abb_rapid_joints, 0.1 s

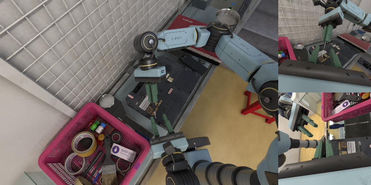R joints 5 74 6 104 -57 91 -29, 349 -363 194, 1 74 -67, 73 -46 -50, 9. L joints 68 2 -86 97 -133 21 18, 345 -279 198, 8 -97 -25, -100 -6 -6, 34. Torso joints 404. Camera 413 -145 734, -3 -43 -90, -98 17 -5
T_ROB_R: MoveAbsJ [5.0,73.8,5.8,103.7,-57.2,90.5,-28.8], vmax, fine, tool0;
T_ROB_R: g_MoveTo 9.0;
T_ROB_L: MoveAbsJ [67.9,1.9,-86.2,97.1,-133.2,21.4,18.4], vmax, fine, tool0;
T_ROB_L: g_MoveTo 34.5;
Set_torso [403.7];

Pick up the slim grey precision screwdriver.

T_ROB_R: MoveAbsJ [-0.5,78.1,9.8,104.5,-60.7,90.3,-24.1], vmax, fine, tool0;
T_ROB_R: g_MoveTo 0.1;
T_ROB_L: MoveAbsJ [66.3,0.6,-86.5,96.2,-134.3,22.2,18.4], vmax, fine, tool0;
